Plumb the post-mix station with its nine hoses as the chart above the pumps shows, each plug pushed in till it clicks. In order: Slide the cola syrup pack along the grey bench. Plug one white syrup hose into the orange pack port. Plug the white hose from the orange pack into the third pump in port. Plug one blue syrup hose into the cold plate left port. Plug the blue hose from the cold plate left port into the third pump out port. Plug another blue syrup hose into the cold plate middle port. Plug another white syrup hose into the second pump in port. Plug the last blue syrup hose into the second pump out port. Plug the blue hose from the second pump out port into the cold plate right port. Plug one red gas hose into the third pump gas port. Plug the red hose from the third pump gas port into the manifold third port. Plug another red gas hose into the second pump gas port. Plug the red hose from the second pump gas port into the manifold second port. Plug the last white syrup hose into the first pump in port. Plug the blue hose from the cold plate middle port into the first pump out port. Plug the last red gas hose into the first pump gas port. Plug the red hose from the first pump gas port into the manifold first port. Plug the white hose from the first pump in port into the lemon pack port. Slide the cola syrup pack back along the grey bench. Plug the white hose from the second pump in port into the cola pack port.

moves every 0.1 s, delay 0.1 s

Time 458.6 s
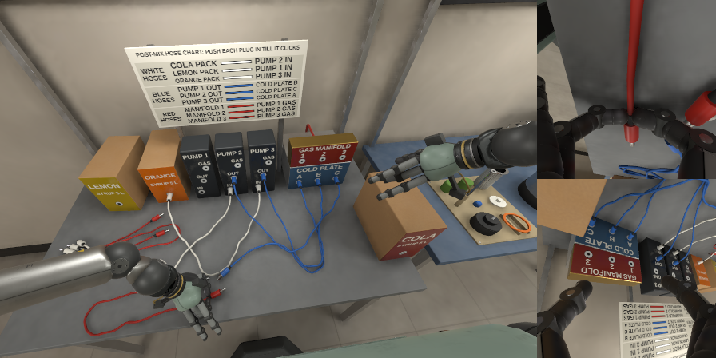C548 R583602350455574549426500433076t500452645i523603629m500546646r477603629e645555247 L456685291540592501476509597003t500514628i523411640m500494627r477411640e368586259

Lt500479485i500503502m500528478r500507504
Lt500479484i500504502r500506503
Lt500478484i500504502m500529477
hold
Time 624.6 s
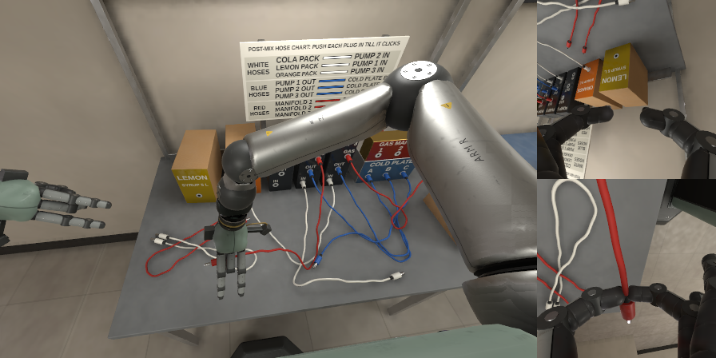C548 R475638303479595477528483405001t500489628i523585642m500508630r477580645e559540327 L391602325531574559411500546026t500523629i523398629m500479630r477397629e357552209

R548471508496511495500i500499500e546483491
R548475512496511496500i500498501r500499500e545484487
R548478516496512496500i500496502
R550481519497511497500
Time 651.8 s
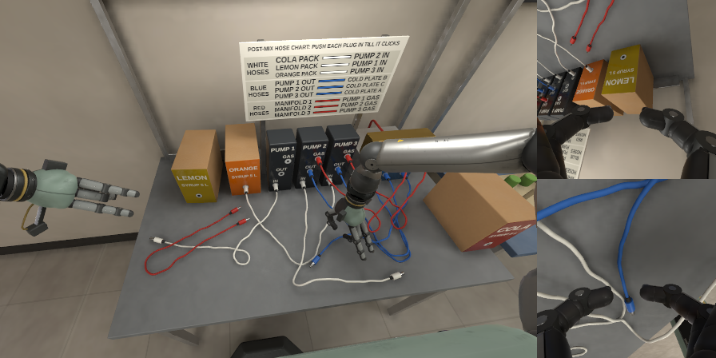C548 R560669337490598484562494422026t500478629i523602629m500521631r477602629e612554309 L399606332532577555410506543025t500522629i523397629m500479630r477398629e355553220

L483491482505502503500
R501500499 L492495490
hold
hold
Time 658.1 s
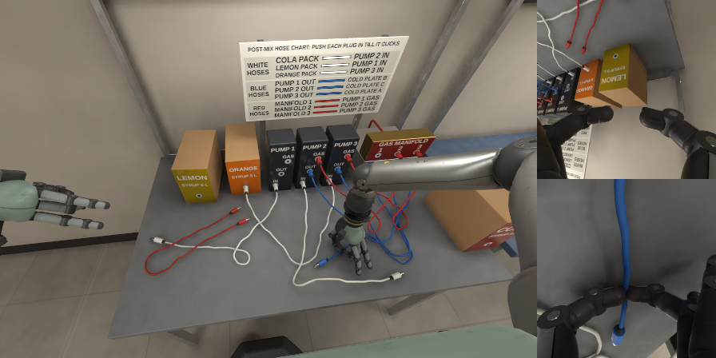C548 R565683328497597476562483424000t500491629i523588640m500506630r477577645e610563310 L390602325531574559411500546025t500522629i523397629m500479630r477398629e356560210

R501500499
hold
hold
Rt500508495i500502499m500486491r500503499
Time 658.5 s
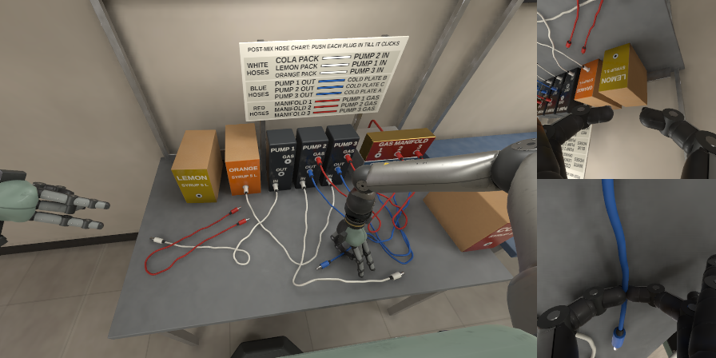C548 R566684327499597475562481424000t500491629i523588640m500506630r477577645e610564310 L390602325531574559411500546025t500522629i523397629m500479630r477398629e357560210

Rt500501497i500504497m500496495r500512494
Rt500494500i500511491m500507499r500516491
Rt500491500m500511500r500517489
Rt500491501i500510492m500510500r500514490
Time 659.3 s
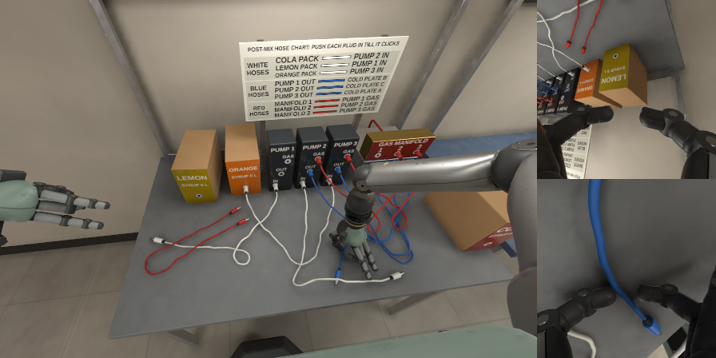C548 R566684327499597475562481424020t500480629i523596634m500518630r477602630e609564310 L390602325531574559411500546025t500522629i523397629m500479630r477398629e356560210

Ri500504497
Ri500504496
hold
Ri500503497
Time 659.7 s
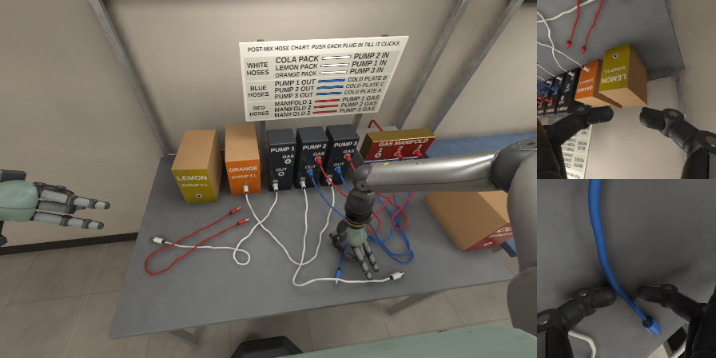C548 R566684327499597475562481424019t500481629i523599632m500517630r477603629e609564310 L390602325531574559411500546025t500522629i523397629m500479630r477398629e356560210

R498499497500502501500
R494500495500504502500
R491501493501505503500
R490501492502505504500
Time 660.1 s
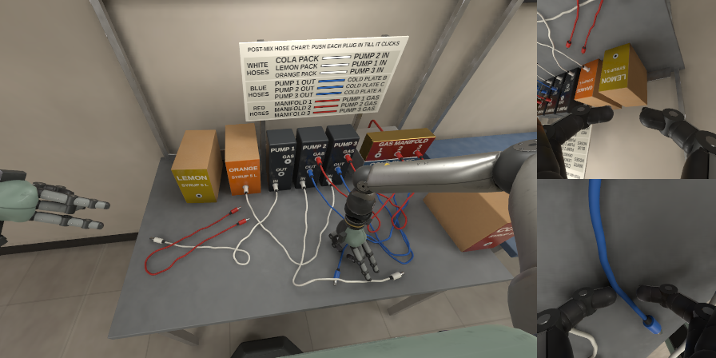C548 R565684326497597475560482422019t500481629i523602629m500517630r477603629e610564310 L390602325531574559411500546025t500522629i523397629m500479630r477398629e356560210

R490501492502505504500
R489501492501505503500
R489501493501505503500
R490501493501505503500t500500501
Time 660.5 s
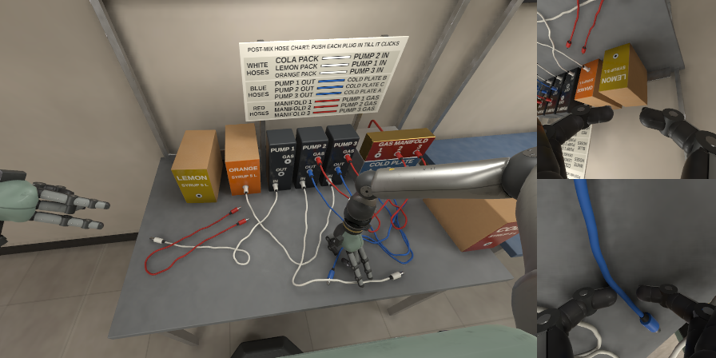C548 R560684323490597477555486417019t500481628i523602629m500517630r477603629e613566307 L390602325531574559411500546025t500522629i523397629m500479630r477398629e356560210

R491501493501505503500
R491500494501504503500
R492500494501504503500
R491500495501504502500
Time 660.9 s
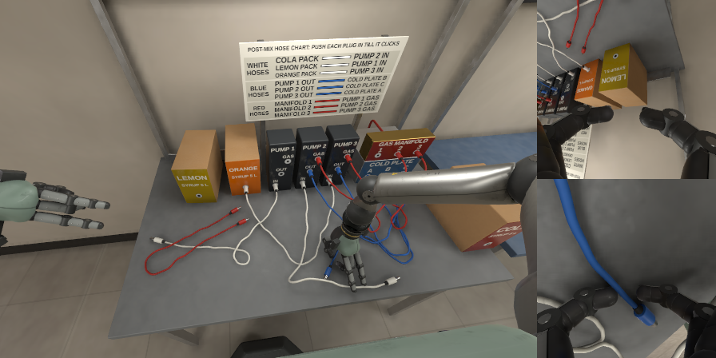C548 R556684321485597480549490414018t500482628i523602629m500517630r477603629e615567305 L390602325531574559411500546025t500522629i523397629m500479630r477398629e356560210

R492501495501504502500t500499501
R492501494501504502500
R494500495501503502500
Rt500498502
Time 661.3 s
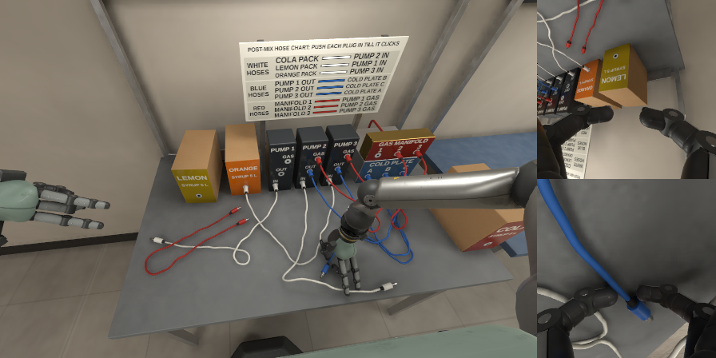C548 R552684319481597482544493411018t500482628i523602629m500517630r477603629e617568304 L390602325531574559411500546025t500522629i523397629m500479630r477398629e356560210

hold
hold
R499500499t500503500m500497500
Rt500504500m500495500
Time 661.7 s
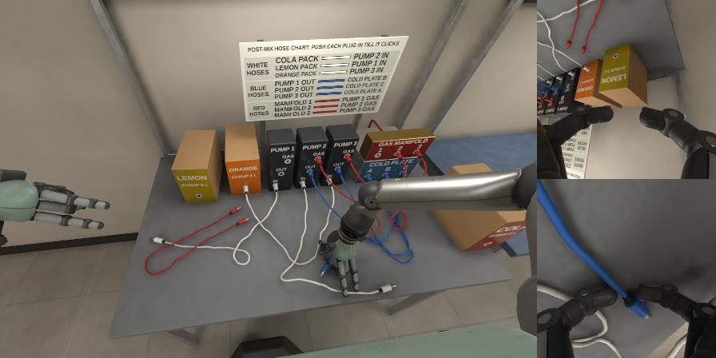C548 R551684319479596483543493410018t500482629i523602629m500517630r477603629e617568303 L390602325531574559411500546025t500522629i523397629m500479630r477398629e356559210

R498501498t500504500
R498501498t500504500m500495500
R498500497m500495500
Rt500503500m500495500
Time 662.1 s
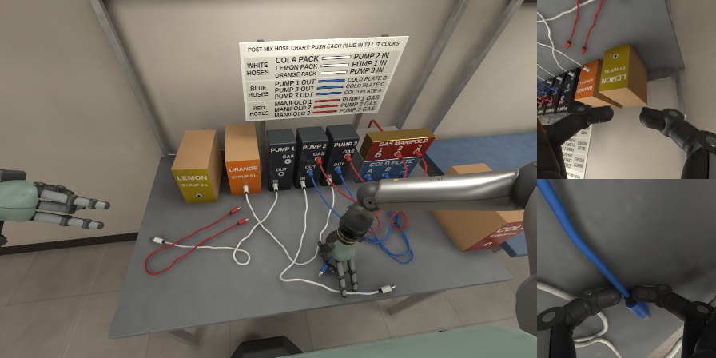C548 R550684318479596483543493410009t500486628i523602629m500512630r477603629e617568304 L390602325531574559411500546025t500522629i523397629m500479630r477398629e356559210

Rt500503500m500501500
R500500499t500504500
Rt500504500
Rt500504500
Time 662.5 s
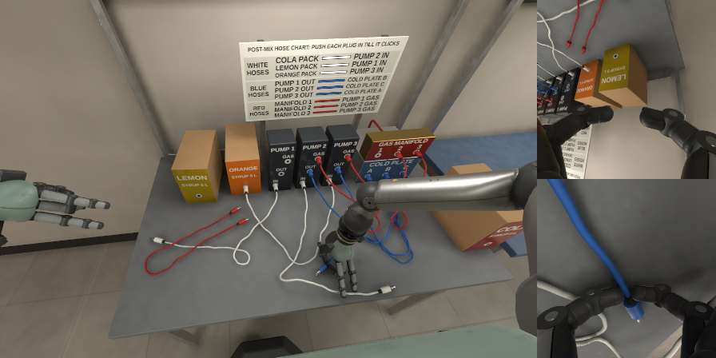C548 R549684318479596483543493410006t500489629i523602629m500513631r477603629e616569304 L390602325531574559411500546025t500522629i523397629m500479630r477398629e356559210

Rt500504500
Rt500504500
Rt500504500
Rt500504500
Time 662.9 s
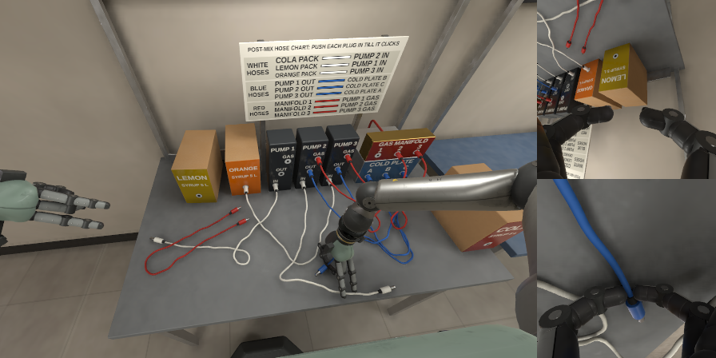C548 R549684318479596483543493410005t500492629i523602629m500514631r477603629e616569304 L390602325531574559411500546025t500522629i523397629m500479630r477398629e356560210

Rt500494499m500498499
R501499499t500488500m500501499
R501498500t500483499m500505499
R500494502498498499500t500484499m500507499
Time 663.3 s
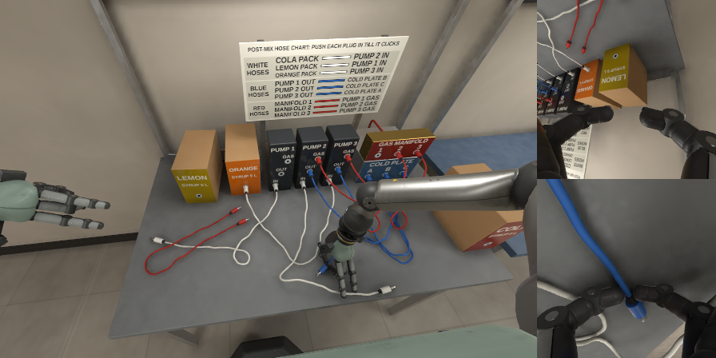C548 R550684318480596483543493410011t500486629i523602629m500514631r477603629e616569304 L390602325531574559411500546025t500522629i523397629m500479630r477398629e356560210

R500490503496496498500t500493500m500505500
R500488504495495497500t500498500
R502488503495495497500t500502500
R503489501495495497500
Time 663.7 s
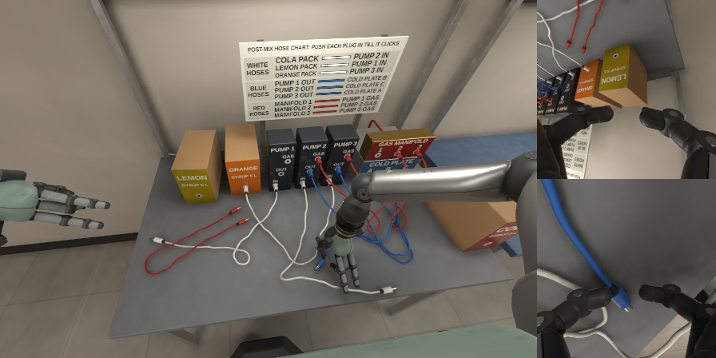C548 R550680319484596476548487413026t500476628i523602629m500520630r477603629e613567307 L390602325531574559411500546025t500522629i523397629m500479630r477398629e356559210

R504490500495494497500
R505490500495494497500
R504490500496494497500
R504491500496495497500
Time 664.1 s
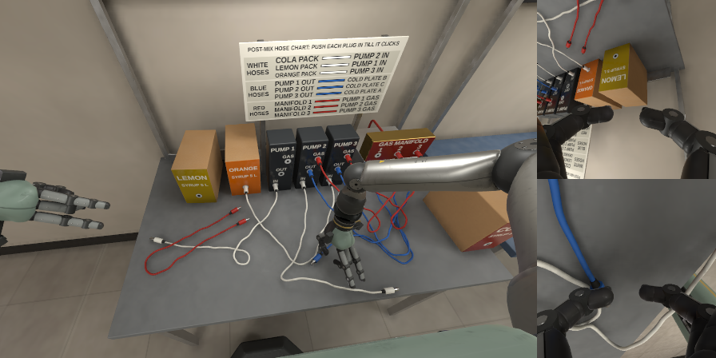C548 R551676319490594468554479419025t500478628i523602629m500520630r477603629e609564310 L390602325531574559411500546025t500522629i523397629m500479630r477398629e356560210

R504493499497496498500
R503495499498497499500
hold
hold
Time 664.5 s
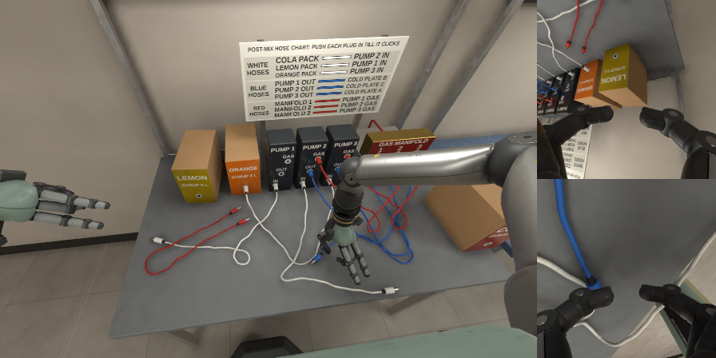C548 R552673319494593464558474423025t500478628i523602629m500520630r477603629e607563312 L390602325531574559411500546025t500522629i523397629m500479630r477398629e356560210

hold
R499507508500498503500t500503500m500497500e493500504
R497513517501496505500t500504500m500495500 Le500502502
R497517521501496506500m500496500
R497519519501496506500t500504498i500498502m500493496r500499501
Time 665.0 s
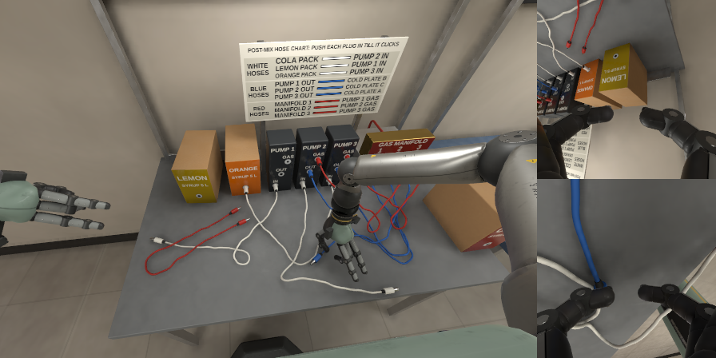C548 R552676323492593465561477425021t500480628i523602629m500518630r477603629e604563314 L390602325531574559411500546025t500522629i523397629m500479630r477398629e356560210

R498518513501497504500t500499500i500501500m500499500r500500499
R500516505t500499500m500499500
R500508500t500506498i500497503m500490496r500498502
R501505499t500499502i500499500m500501501r500502498
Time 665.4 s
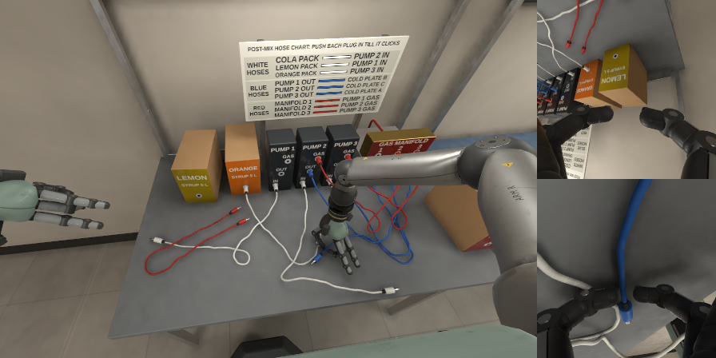C548 R550683329488593465566481427013t500484626i523603629m500514629r477601631e600567316 L390602325531574559411500546025t500522629i523397629m500479630r477398629e357560210

Rt500498504i500501499
Ri500503497
Rt500496505i500503497r500504496
R500503495t500495505i500504496
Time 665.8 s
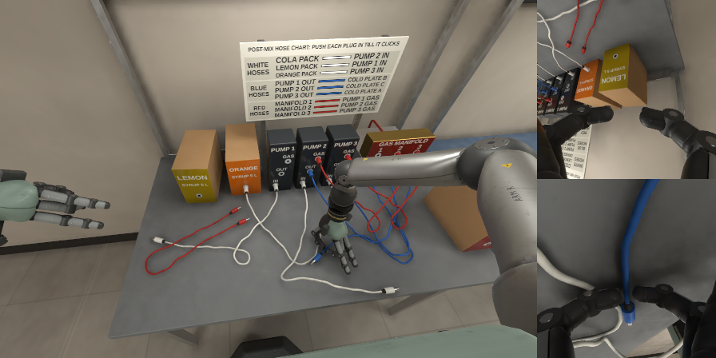C548 R550684330488593466566482427011t500486626i523600632m500514630r477600632e600568316 L390602325531574559411500546025t500522629i523397629m500479630r477398629e357560210

R497502493t500494505
R494502491i500503498
R492503490t500494504
R491502489t500494504i500503497
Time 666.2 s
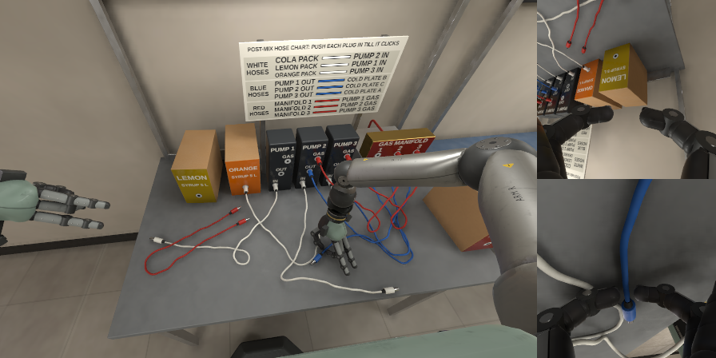C548 R549683329488593466565482427013t500484628i523600631m500515630r477600632e600568316 L390602325531574559411500546025t500522629i523397629m500479630r477398629e356560210

R492502489i500502498
R494503491498499500500i500501499
hold
hold
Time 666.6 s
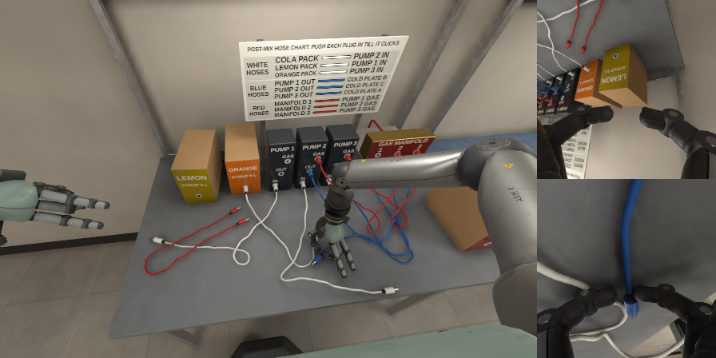C548 R546683327487593466565482426016t500481629i523603629m500515630r477600632e600568315 L390602325531574559411500546025t500522629i523397629m500479630r477398629e356560210

hold
Rt500498503
hold
R498503493
Rt500501501m500499500r500503497
R497502492t500506500m500496501
R496501491t500506499m500495500
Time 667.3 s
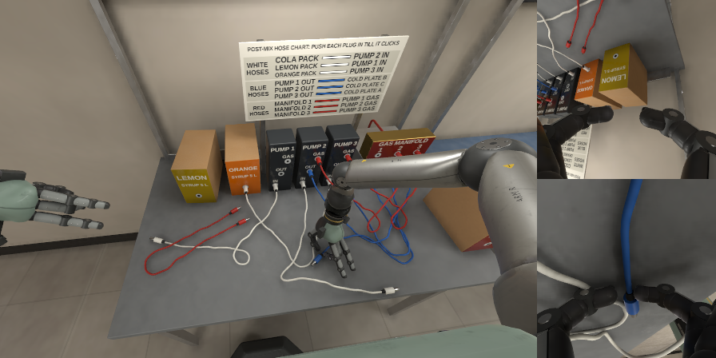C548 R546683327487593466565482426016t500482630i523603629m500515630r477600632e600568315 L390602325531574559411500546025t500522629i523397629m500479630r477398629e356560210

Rt500506499m500495500
R498502492t500500499m500495500
R499502493m500495500
Rt500498500m500495500
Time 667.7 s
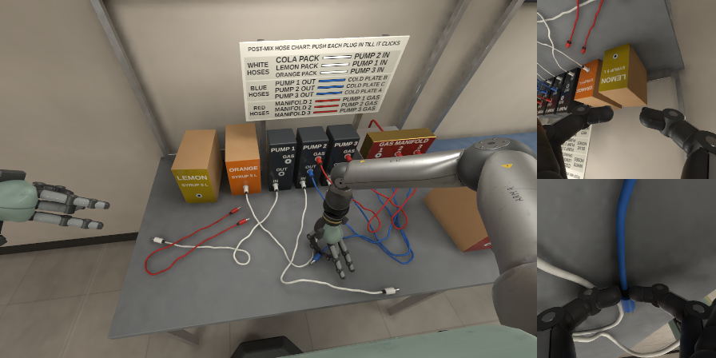C548 R545683326487593466565482426007t500485629i523603629m500509631r477599632e600568315 L390602325531574559411500546025t500522629i523397629m500479630r477398629e357560210

Rt500500501m500499499
Rt500508497i500497502m500489493r500502498
Rt500517491i500494505m500478482r500499501
Rt500522485i500494505m500471473r500496503
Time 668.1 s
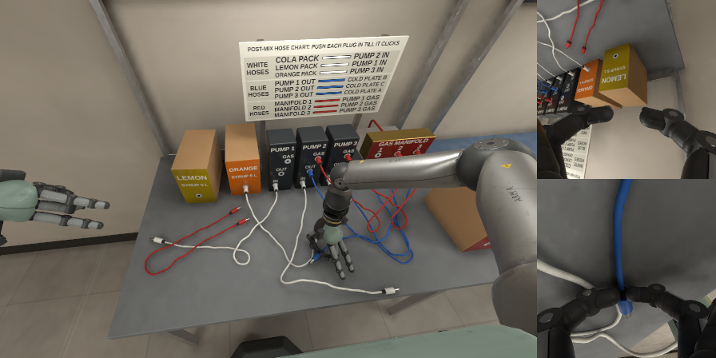C548 R545683325487593465565482427005t500484629i523601630m500507630r477599633e600568316 L390602325531574559411500546025t500522629i523397629m500479630r477398629e356560210

R500501495i500494505m500470473r500494504
Rt500522484i500494505r500494505
Rt500523483i500493505r500493504
Ri500493504m500469473r500493504
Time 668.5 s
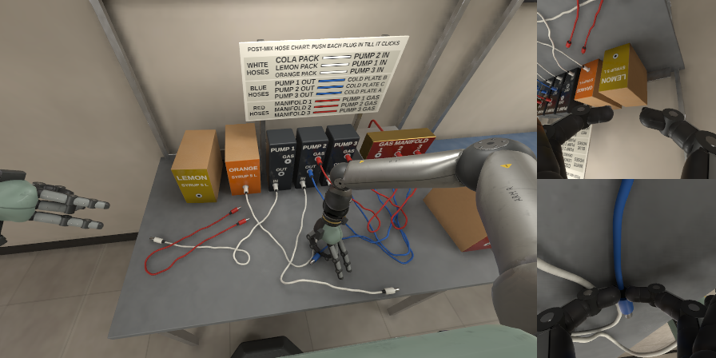C548 R545683325487593465565482427004t500485630i523594636m500506630r477592637e600568316 L390602325531574559411500546025t500522629i523397629m500479630r477398629e356560210

Ri500493504r500493504
R501502495t500524482i500493504r500493504
R505501493500500500500i500493504r500493504
R511500490i500493504r500494503
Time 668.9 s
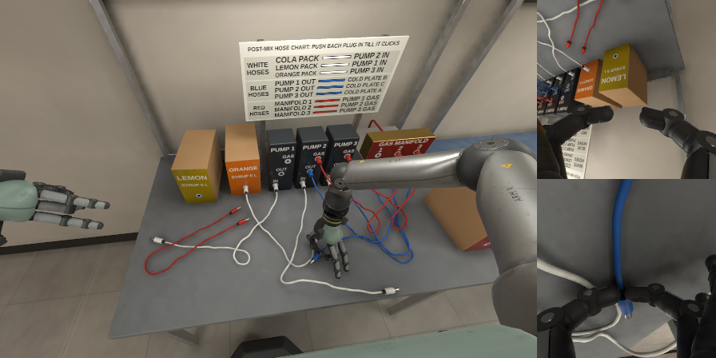C548 R545683325487593465565482427004t500485630i523586641m500506630r477584642e600568316 L390602325531574559411500546025t500522629i523397629m500479630r477398629e357560210

R514500489501499501500t500525481i500494503
R514500489t500522483i500495502m500476479r500497501
R513501492501500501500t500521485
R510502495m500474477
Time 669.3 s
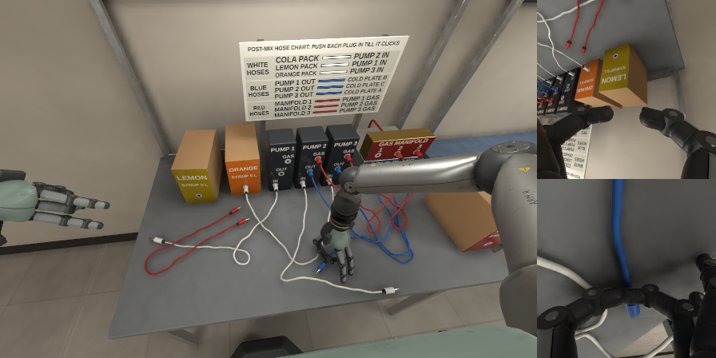C548 R550683322486593467566484427000t500490628i523578645m500501628r477579645e605567313 L390602325531574559411500546025t500522629i523397629m500479630r477398629e356560210

R506501497
Rt500521484m500473476
hold
R501500499
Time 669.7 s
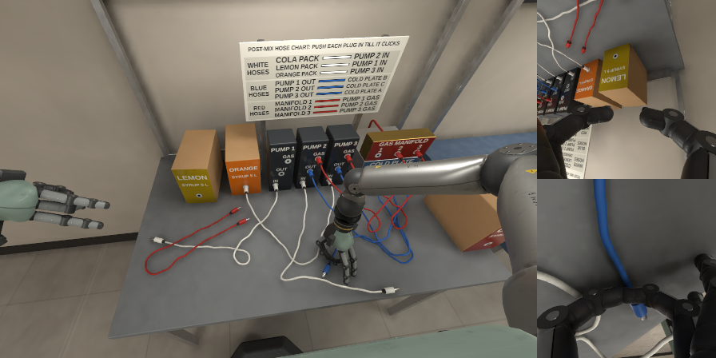C548 R552683321486593467566484427000t500490629i523578645m500501628r477578645e608567311 L390602325531574559411500546025t500522629i523397629m500479630r477398629e357560210

hold
hold
hold
hold
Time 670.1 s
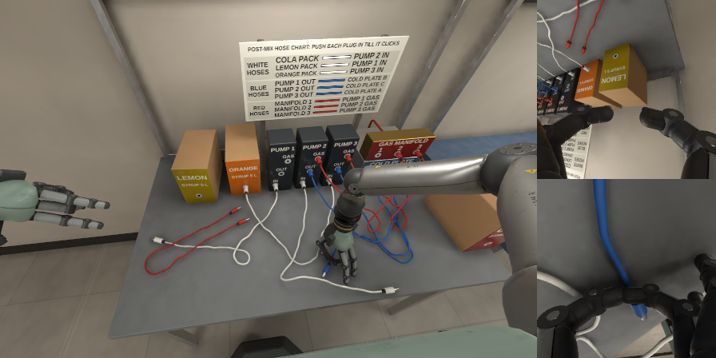C548 R552683321486593467566484427000t500490629i523578645m500501628r477578645e607567311 L390602325531574559411500546025t500522629i523397629m500479630r477398629e357560210

R501501499t500519486i500502499m500475479r500502499
R502503500t500509493i500508496m500489491r500512494
R502504500501500501500t500498499i500518490m500506500r500518490
R503504499t500494500i500520487m500513502r500517490
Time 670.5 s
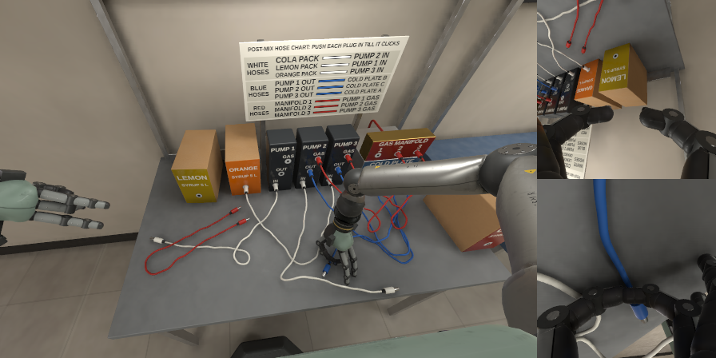C548 R552684321486593467566484427000t500490629i523583643m500501628r477584642e607568311 L390602325531574559411500546025t500522629i523397629m500479630r477398629e357560210

Ri500517488m500515503r500513491
Rt500495501m500515505r500508493
Rt500495501m500512504
Rt500495502m500509504r500504496
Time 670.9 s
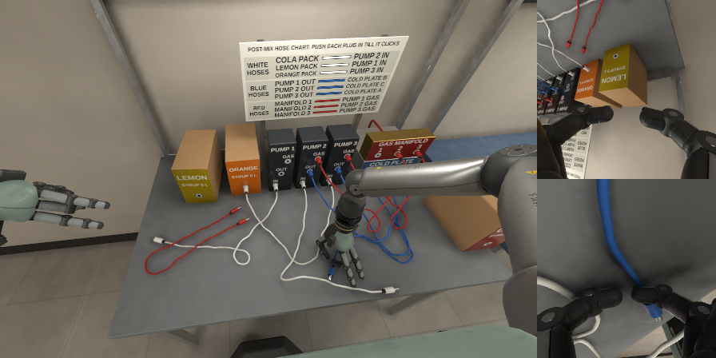C548 R553684321486594468566485427010t500487627i523602630m500514629r477599633e608568311 L390602325531574559411500546025t500522629i523397629m500479630r477398629e356560210

Rt500495503m500507504r500502498
Rt500495503r500505496
Rm500504503r500502498
Rm500502503
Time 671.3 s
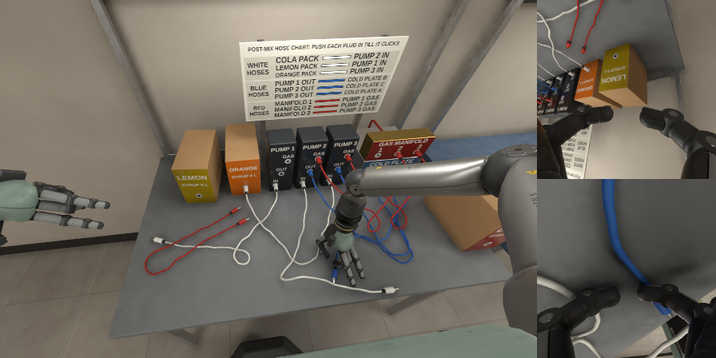C548 R553684321486594468566485427016t500485628i523602629m500518631r477599633e608568311 L390602325531574559411500546025t500522629i523397629m500479630r477398629e357560210

Rt500499502m500501501r500504497
R500502498t500503501m500496500
R499502498m500495500
R499502497t500503501m500495500
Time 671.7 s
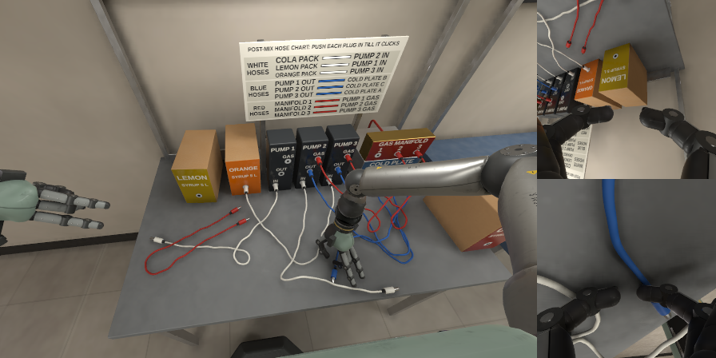C548 R552684321486594468566485426014t500485628i523602629m500517631r477600632e608568311 L390602325531574559411500546025t500522629i523397629m500479630r477398629e357560210

Rt500502501m500495500
R499501498t500502501m500501501
Rt500502501m500502501
Rt500503501
